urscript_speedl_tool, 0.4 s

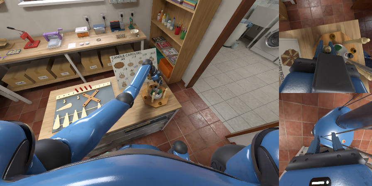R 217 801 -25, -2 94 -34, -80 -22 -56, 40. L 181 606 547, 57 82 -1, -2 0 -100, 19. Base. Camera 1498, 0 82 58, 100 0 0

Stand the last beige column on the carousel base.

speedl(in_tool([0.000, 0.000, 0.000, 0.00, 0.00, 0.00]), a=5) # right
rq_move(147) # right
speedl(in_tool([-0.007, 0.003, 0.011, 0.00, 0.00, 0.00]), a=5) # left
rq_move(255) # left
set_base([0.000, 0.000, 0.000])
